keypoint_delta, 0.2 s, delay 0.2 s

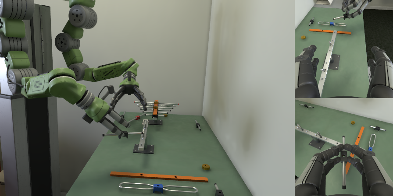R -75 274 787, 71 64 28, 37 0 -93, 0, tips 18 -6 146, 18 7 146, -18 14 147, -18 -16 146. L -74 253 1031, 5 62 -78, -100 2 -4, 126, tips 18 74 147, 18 -74 147, -18 -74 147, -18 74 147. Base. Camera 444, 1 20 98, 100 -4 0

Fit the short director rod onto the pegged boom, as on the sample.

R484516598518500453507499451t500502499i500496499m500493498r500506498 L500500501499500499499499499 B500500500
